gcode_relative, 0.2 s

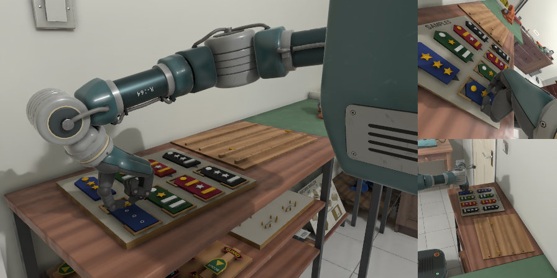R 444 157 879, 0 0 -100, 5 -100 0, 2, tips 18 33 107, 18 56 108, 7 45 66, -10 42 59, -22 41 53. Base. Camera -37 399 1175, 70 -65 -30, -68 -73 -1

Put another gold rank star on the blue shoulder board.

G91 G1 X-2.1 Y-0.3 Z-4.4 A0.0 B0.0 C0.0 S0.0
